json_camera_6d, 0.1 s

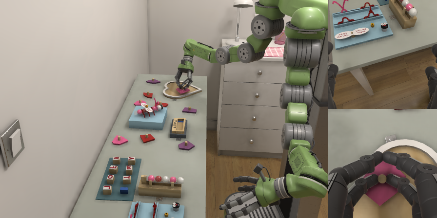R 107 -137 2119, -22 96 -19, -93 -15 33, 0, tips 18 -5 146, 18 8 146, -18 12 147, -18 -13 147. L 217 278 1128, -77 31 55, 43 -39 82, 126, tips 18 74 147, 18 -74 147, -18 -74 147, -18 74 147. Base. Camera 899, -1 -89 -45
{"right": {"position": [0.107, -0.137, 2.119], "rotation": [-0.284, -0.253, -0.925, -0.934, -0.146, 0.327], "gripper": 0.000, "thumb": [0.018, -0.005, 0.146], "index": [0.018, 0.008, 0.146], "middle": [-0.018, 0.012, 0.147], "ring": [-0.018, -0.013, 0.147]}, "left": {"position": [0.217, 0.278, 1.128], "rotation": [-0.464, -0.870, -0.167, 0.430, -0.386, 0.816], "gripper": 0.126, "thumb": [0.018, 0.074, 0.147], "index": [0.018, -0.074, 0.147], "middle": [-0.018, -0.074, 0.147], "ring": [-0.018, 0.074, 0.147]}, "base": [0.000, 0.000, 0.000]}

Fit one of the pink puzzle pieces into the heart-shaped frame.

{"right": {"position": [0.106, -0.135, 2.120], "rotation": [-0.287, -0.245, -0.926, -0.933, -0.150, 0.329], "gripper": 0.000, "thumb": [0.018, -0.002, 0.145], "index": [0.018, 0.004, 0.145], "middle": [-0.018, 0.005, 0.145], "ring": [-0.018, -0.006, 0.145]}, "left": {"position": [0.217, 0.278, 1.128], "rotation": [-0.463, -0.870, -0.168, 0.430, -0.386, 0.816], "gripper": 0.126, "thumb": [0.018, 0.074, 0.147], "index": [0.018, -0.074, 0.147], "middle": [-0.018, -0.074, 0.147], "ring": [-0.018, 0.074, 0.147]}, "base": [0.000, 0.000, 0.000]}
